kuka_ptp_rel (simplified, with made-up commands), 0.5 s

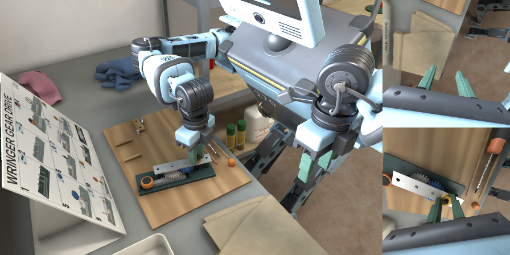R joints 131 12 -86 101 97 -94 -19, 444 18 870, 1 0 -100, -95 -32 -1, 23. L joints 149 66 -73 123 122 -116 -25, 362 310 1027, 0 0 -100, -100 0 0, 48. Torso joints 279. Base. Camera 766 516 1466, -41 -66 -64, -83 56 -4

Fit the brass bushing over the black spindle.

R: PTP_REL {A1 -0.72, A2 0.16, A3 -0.49, A4 -0.01, A5 -0.79, A6 0.47, A7 -0.25}
R: GRIP(12.7)
L: PTP_REL {A1 -0.02, A2 -0.11, A3 -0.03, A4 -0.17, A5 -0.07, A6 -0.04, A7 -0.07}
